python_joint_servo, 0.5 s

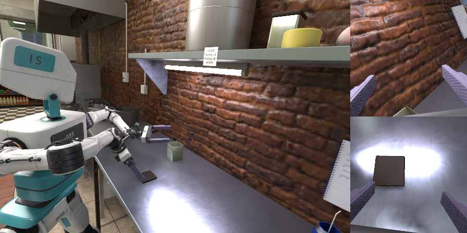R joints 104 9 -98 109 -107 65 -110, 429 117 982, 40 34 -85, 61 -79 -4, 128. L joints 119 96 -141 131 -40 -49 -81, 534 408 1098, 99 9 12, 12 -95 -29, 128. Torso joints 349. Camera 714 -694 1522, -13 96 -26, 99 15 7
right.servo_j([1.821, 0.152, -1.702, 1.900, -1.872, 1.137, -1.920])
right.gripper.move(0.128)
left.servo_j([2.080, 1.667, -2.468, 2.288, -0.699, -0.852, -1.410])
left.gripper.move(0.128)
torso.move(0.349)

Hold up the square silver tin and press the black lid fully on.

right.servo_j([1.792, 0.021, -1.741, 1.806, -1.996, 1.059, -1.931])
left.servo_j([1.661, 1.282, -2.195, 2.209, -0.384, -1.532, -1.186])
torso.move(0.350)
